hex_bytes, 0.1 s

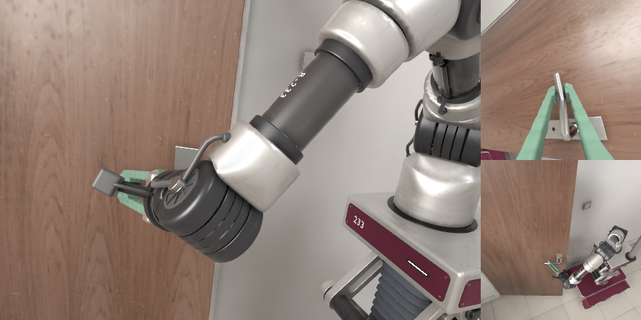R -140 240 532, -51 30 81, -2 -94 34, 13. Camera 1260, 4 32 95, 99 -12 0

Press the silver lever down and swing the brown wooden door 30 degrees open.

8687C87998067F1807FFF
